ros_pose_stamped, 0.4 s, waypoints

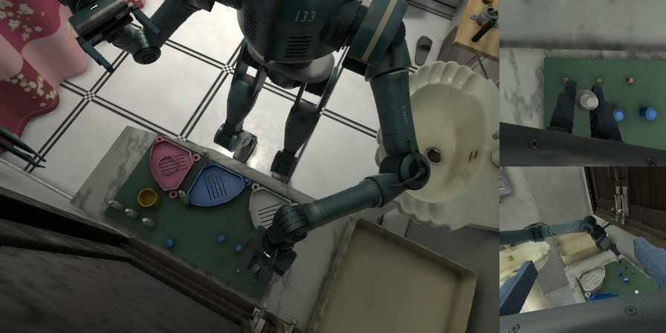R 368 -215 409, 30 95 -7, 95 -30 0, 110. L 617 206 102, 50 -11 -86, -21 -98 0, 17. Base. Camera 655 178 899, -33 -13 -94, -45 89 3
right_pose: {position: {x: 0.3682, y: -0.2146, z: 0.4092}, orientation: {x: -0.591, y: -0.431, z: -0.549, w: 0.404}}
right_gripper: {position: 0.1100}
left_pose: {position: {x: 0.6172, y: 0.2062, z: 0.1017}, orientation: {x: 0.958, y: -0.100, z: 0.266, w: 0.028}}
left_gripper: {position: 0.0165}
base: {forward: 0.0000, left: 0.0000, turn_left: 0.000}

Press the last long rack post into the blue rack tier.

right_pose: {position: {x: 0.3681, y: -0.2146, z: 0.4092}, orientation: {x: -0.591, y: -0.431, z: -0.549, w: 0.404}}
left_pose: {position: {x: 0.4925, y: 0.1298, z: 0.1061}, orientation: {x: 0.948, y: -0.172, z: 0.263, w: 0.047}}
left_gripper: {position: 0.0003}
base: {forward: -0.0002, left: 0.0000, turn_left: 0.000}
